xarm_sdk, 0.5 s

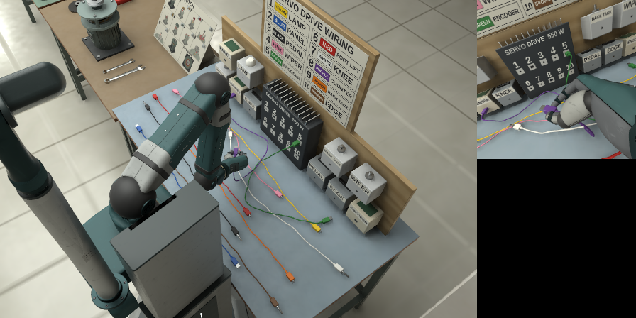R 175 -454 911, 67 -52 -53, -64 -76 -8, 4, tips 16 33 124, 16 60 125, 7 45 63. Base. Camera -527 183 2158, 44 -40 -80, -68 -73 0
arm.set_servo_cartesian([175.4, -454.1, 911.0, -171.5, -57.7, -47.5])
arm.set_gripper_position(35)
arm.move_thumb(15.5, 33.2, 123.9)
arm.move_index(16.0, 59.5, 125.2)
arm.move_middle(6.7, 44.8, 62.9)
base.move(0.0, 0.0, 0.0)

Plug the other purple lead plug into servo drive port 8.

arm.set_servo_cartesian([122.4, -440.5, 911.4, -171.4, -57.6, -53.7])
arm.set_gripper_position(0)
arm.move_thumb(16.7, 42.3, 121.2)
arm.move_index(17.1, 49.2, 121.9)
arm.move_middle(6.6, 44.8, 62.8)
